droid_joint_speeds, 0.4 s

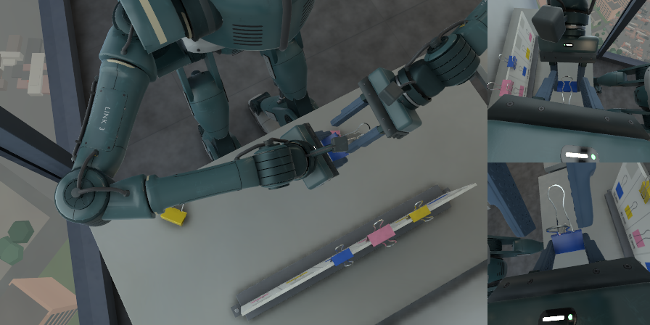R joints 88 45 -87 120 -76 49 -20, 376 -1 186, -1 71 -71, 100 0 -1, 50. L joints 120 44 -108 119 -49 42 -40, 374 6 267, 0 -71 -71, -98 13 -13, 46. Torso joints 332. Base. Camera 495 -271 1003, -21 12 -97, 47 88 1

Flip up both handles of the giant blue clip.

[0.00, 0.00, 0.00, 0.00, 0.00, 0.00, 0.00, 0.63, -0.32, 0.16, 0.38, 0.04, -0.25, 0.26, -1.98, 0.58, 0.000, 0.000, 0.000, 0.000]
